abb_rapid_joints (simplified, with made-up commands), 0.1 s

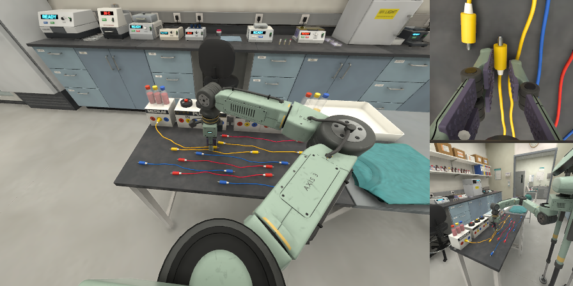R joints 50 101 -87 113 102 -88 152, 671 62 22, 0 0 -100, -100 -3 0, 17. Torso joints 581. Base. Head 5 47. Camera 235 7 510, 68 6 -73, 9 -100 0
MoveAbsJ [49.7,101.5,-87.2,113.4,101.6,-88.1,152.2], v10, fine, tool0;
g_MoveTo 16.8;
Set_torso [581.0];
Set_base [0.0,0.0,0.0];
Set_head [5.0,47.1];

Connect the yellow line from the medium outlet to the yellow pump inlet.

g_MoveTo 0.0;
Set_base [-0.1,0.0,0.0];
